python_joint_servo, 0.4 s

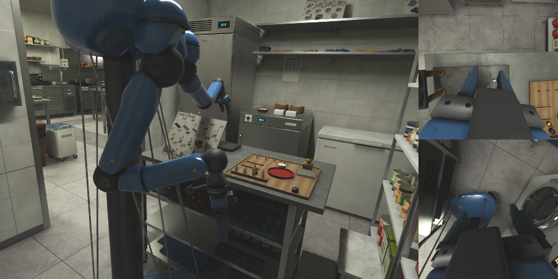R joints 0 -31 140 0 -100 -4, 269 -215 918, 15 0 -99, 8 -100 1, 94. L joints 75 57 57 12 -88 -24, 316 901 1130, 31 36 -88, 74 -67 -1, 44. Torso joints 735. Base. Camera 220 -879 1383, -1 96 -26, 100 2 5
right.servo_j([0.000, -0.548, 2.452, 0.001, -1.753, -0.076])
right.gripper.move(0.094)
left.servo_j([1.303, 0.991, 1.001, 0.207, -1.543, -0.423])
left.gripper.move(0.044)
torso.move(0.735)
base.move(0.000, 0.000, 0.000)

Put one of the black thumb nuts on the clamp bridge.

right.servo_j([0.001, -0.547, 2.451, 0.002, -1.753, -0.077])
left.servo_j([1.208, 0.980, 1.024, 0.192, -1.580, -0.315])
